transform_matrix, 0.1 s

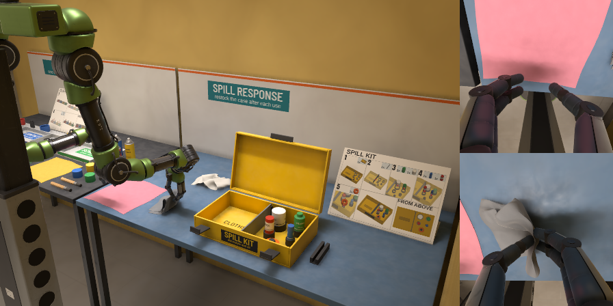R 485 -223 880, 1 7 -100, 0 -100 -7, 0, tips 0 -11 144, 12 3 146, -12 3 146. L 380 71 927, 0 0 -100, 0 -100 0, 40, tips 0 29 145, 12 -28 146, -12 -28 147. Base. Camera -718 -1299 1736, 78 51 -38, 54 -84 -1
right matrix: 1.000 0.001 0.005 0.485 0.001 -0.998 0.068 -0.223 0.005 -0.068 -0.998 0.880; gripper: 0.000; thumb: 0.000 -0.011 0.144; index: 0.012 0.003 0.146; middle: -0.012 0.003 0.146
left matrix: 1.000 0.001 -0.001 0.380 0.001 -1.000 0.002 0.071 -0.001 -0.002 -1.000 0.927; gripper: 0.040; thumb: 0.000 0.029 0.145; index: 0.012 -0.028 0.146; middle: -0.012 -0.028 0.147
base: 0.000 0.000 0.000

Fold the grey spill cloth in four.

right matrix: 1.000 0.002 0.005 0.485 0.001 -0.998 0.066 -0.257 0.005 -0.066 -0.998 0.871; thumb: 0.000 0.008 0.135; index: 0.012 -0.011 0.139; middle: -0.012 -0.012 0.138
left index: 0.012 -0.029 0.146; middle: -0.012 -0.029 0.147
